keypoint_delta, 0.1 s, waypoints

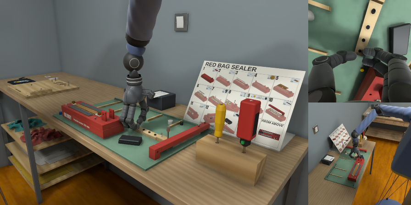R -71 376 873, 2 100 4, -51 4 -86, 14, tips 0 -19 159, 15 17 160, -15 18 160. Camera 406, 0 30 95, 100 0 0

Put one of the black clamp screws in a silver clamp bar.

R500508499498499499503499507t500500500i500500500m500500500
